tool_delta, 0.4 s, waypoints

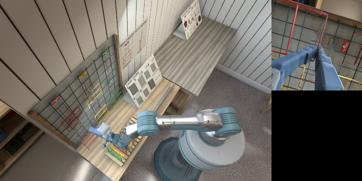R -285 1201 376, -92 8 37, -7 -100 5, 2. Base. Camera 1467, 2 87 50, 100 -2 0

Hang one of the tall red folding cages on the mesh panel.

R498503514500500500498
